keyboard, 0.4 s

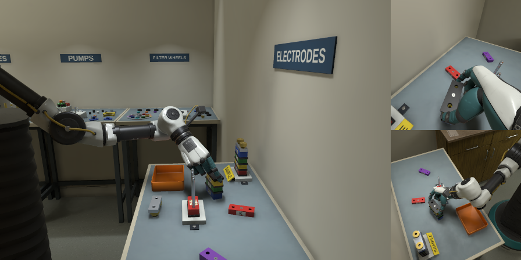R 57 352 797, 51 85 15, 27 0 -96, 52, tips 15 1 125, 15 91 125, 6 45 62, -10 43 56, -22 42 51. Base. Camera 432, 0 26 97, 100 0 0

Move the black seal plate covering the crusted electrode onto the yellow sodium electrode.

> f2 z4 thumb -1 -18 0 index -1 17 -1
